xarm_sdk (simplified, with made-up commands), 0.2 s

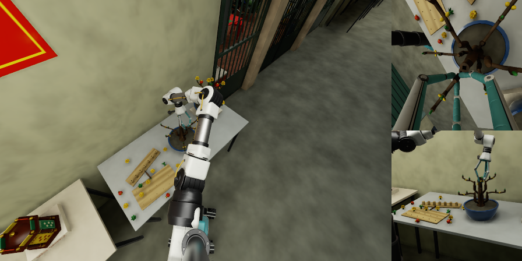R 132 -692 296, -23 30 -93, -18 -95 -26, 10, tips 0 -10 199, 10 7 199, -11 7 199. Base. Head -83 58. Camera -20 -83 1253, 6 -52 -85, -99 -12 0
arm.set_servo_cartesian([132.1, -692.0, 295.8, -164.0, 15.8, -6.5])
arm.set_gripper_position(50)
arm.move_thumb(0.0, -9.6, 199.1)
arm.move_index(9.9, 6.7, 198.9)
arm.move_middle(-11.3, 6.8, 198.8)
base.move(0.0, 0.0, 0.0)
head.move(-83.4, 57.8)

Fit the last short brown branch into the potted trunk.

arm.set_servo_cartesian([131.5, -691.6, 288.4, -164.1, 15.8, -6.6])
arm.set_gripper_position(0)
arm.move_thumb(0.0, -1.2, 196.5)
arm.move_index(-2.9, 1.3, 193.9)
arm.move_middle(2.0, -1.2, 193.0)
base.move(0.0, 0.1, 0.0)
head.move(-83.3, 57.8)
